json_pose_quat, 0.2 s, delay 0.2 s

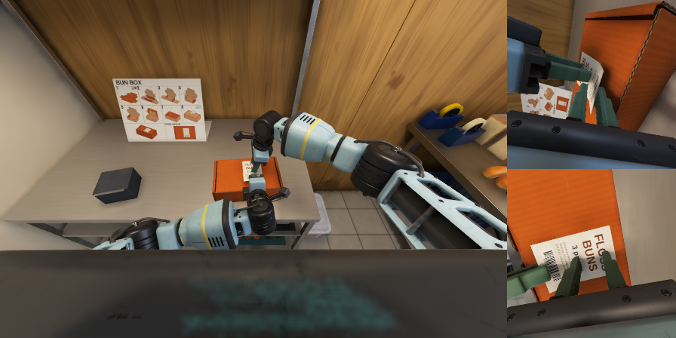R 552 -3 916, 7 21 -98, 99 7 9, 33. L 480 -2 920, 90 10 -42, -42 -2 -91, 14. Base. Head 0 50. Camera 104 0 1428, 64 0 -77, 0 -100 0
{"right": {"position": [0.552, -0.003, 0.916], "rotation": [0.044, -0.673, -0.732, -0.101], "gripper": 0.033}, "left": {"position": [0.480, -0.002, 0.920], "rotation": [0.404, -0.622, 0.570, -0.354], "gripper": 0.014}, "base": [0.000, 0.000, 0.000], "head": [-0.001, 0.874]}

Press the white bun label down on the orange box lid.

{"right": {"position": [0.551, -0.001, 0.911], "rotation": [0.045, -0.673, -0.731, -0.104]}, "left": {"position": [0.459, 0.006, 0.938], "rotation": [0.403, -0.621, 0.571, -0.355]}, "head": [0.002, 0.873]}
